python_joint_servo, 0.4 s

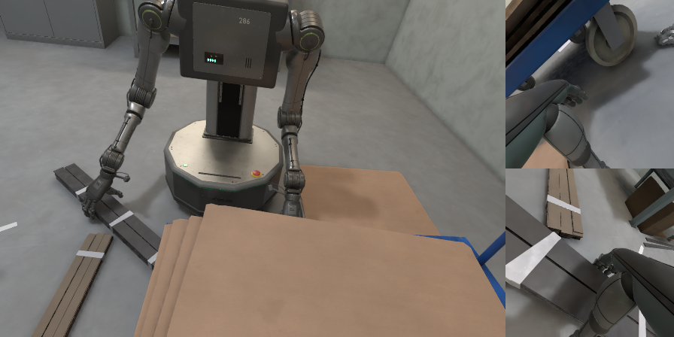R joints -20 19 78 -3 -39 39, 276 -509 37, -18 2 -98, 81 -57 -15, 114, tips 18 -20 143, 25 132 144, 5 132 145, -15 133 140, -33 128 119. L joints -20 3 93 7 -35 -9, 372 308 99, 4 4 -100, -100 0 -4, 114, tips 18 20 143, 25 -132 144, 5 -132 145, -15 -133 141, -33 -130 117. Torso joints 328. Camera 1204 98 1125, -77 3 -63, -5 99 12
right.servo_j([-0.341, 0.333, 1.367, -0.045, -0.672, 0.678])
right.gripper.move(0.114)
right.move_thumb(0.018, -0.020, 0.143)
right.move_index(0.025, 0.132, 0.144)
right.move_middle(0.005, 0.132, 0.145)
right.move_ring(-0.015, 0.133, 0.140)
right.move_little(-0.033, 0.128, 0.119)
left.servo_j([-0.356, 0.046, 1.625, 0.119, -0.602, -0.149])
left.gripper.move(0.114)
left.move_thumb(0.018, 0.020, 0.143)
left.move_index(0.025, -0.132, 0.144)
left.move_middle(0.005, -0.132, 0.145)
left.move_ring(-0.015, -0.133, 0.141)
left.move_little(-0.033, -0.130, 0.117)
torso.move(0.328)

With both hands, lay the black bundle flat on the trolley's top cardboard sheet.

right.servo_j([-0.318, 0.200, 1.411, -0.056, -0.643, 0.626])
right.move_thumb(0.018, -0.021, 0.142)
right.move_little(-0.034, 0.131, 0.117)
left.move_little(-0.033, -0.131, 0.117)
